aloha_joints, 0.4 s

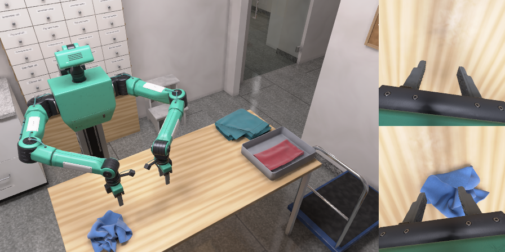R joints 97 17 -105 71 -82 78 -37, 708 -67 175, 4 1 -100, 100 0 4, 60. L joints 93 31 -99 77 -87 82 -44, 705 188 174, 3 0 -100, -100 0 -3, 60. Torso joints 649. Base. Camera 1702 -250 1369, -67 40 -62, 52 85 -1
[1.626, 0.541, -1.727, 1.350, -1.522, 1.435, -0.765, 0.54, 1.685, 0.290, -1.830, 1.241, -1.424, 1.361, -0.647, 0.54, 0.649, 0.000, 0.000, 0.000]

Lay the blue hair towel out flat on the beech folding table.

[1.626, 0.541, -1.726, 1.350, -1.522, 1.434, -0.765, 0.54, 1.685, 0.289, -1.831, 1.241, -1.424, 1.361, -0.646, 0.54, 0.649, 0.000, -0.028, 0.000]
